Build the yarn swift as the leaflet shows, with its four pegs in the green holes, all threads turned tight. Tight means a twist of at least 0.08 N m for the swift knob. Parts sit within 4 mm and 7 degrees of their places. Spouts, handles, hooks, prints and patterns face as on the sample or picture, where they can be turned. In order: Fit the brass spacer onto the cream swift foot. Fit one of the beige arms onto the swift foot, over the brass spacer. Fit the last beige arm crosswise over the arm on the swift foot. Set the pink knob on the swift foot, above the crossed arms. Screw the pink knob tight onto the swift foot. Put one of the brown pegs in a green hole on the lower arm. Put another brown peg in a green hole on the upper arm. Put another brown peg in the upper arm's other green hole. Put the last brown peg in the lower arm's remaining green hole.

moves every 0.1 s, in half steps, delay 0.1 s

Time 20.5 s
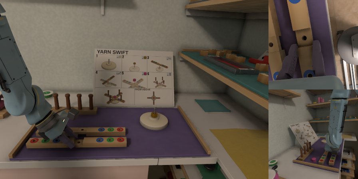C521 R454591364560580504509499400029e414472336

R568460541
R576460549500498498500
R582464552500496498500
R581468554
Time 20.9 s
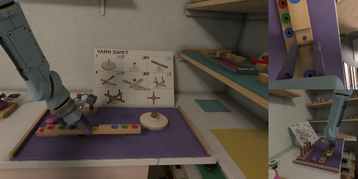C521 R467584372560580505510498401029e421471334

R584470552500496500500
R584472552500496500500
R586474553502496500500
R583476554502496498500
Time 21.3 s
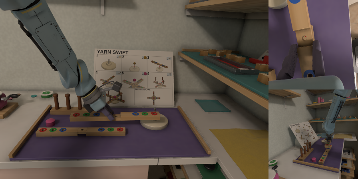C521 R487577385559581506513498401029e434473336

R583478554500496498500
R583480554500496500500
R586484553
R582488552502496500500
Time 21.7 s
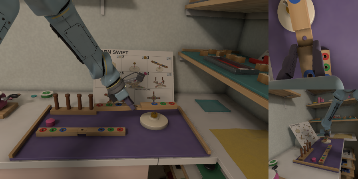C521 R503573395559581508516498401029e443477339

R573496546
R556504535
R534514523
R514520511
